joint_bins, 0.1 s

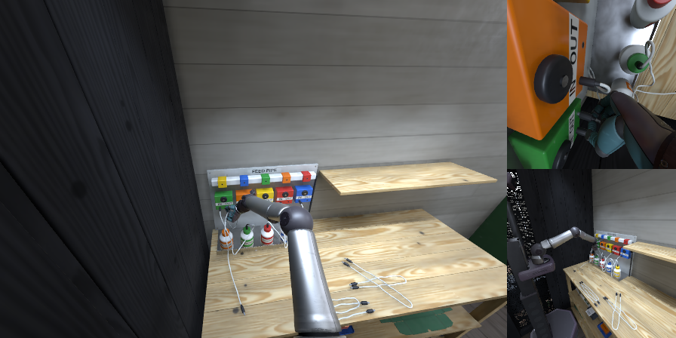R joints 7 71 32 51 3 33 114, 811 209 238, 54 82 -21, 0 -24 -97, 0, tips 18 43 105, 19 51 107, 6 45 62, -10 43 56, -22 42 51. Torso joints 831. Base. Camera 32 143 925, 87 -12 -47, -13 -99 0

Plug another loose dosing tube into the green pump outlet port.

128 128 128 128 128 128 128 0 128 128 128 128 128 128 128 128 128 128 128 128 128 128 128 128 128 128 128
